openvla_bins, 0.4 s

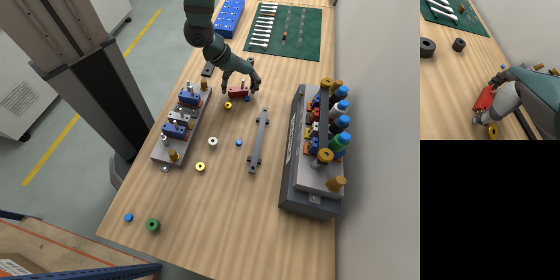R 96 -172 672, 6 59 81, 100 -8 -1, 80, tips 16 -1 125, 22 94 125, 4 94 125. Base. Camera 524, -5 -50 -86

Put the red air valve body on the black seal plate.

128 128 128 128 128 128 178 128 132 128 127 120 128 128 120 128 128 128 128
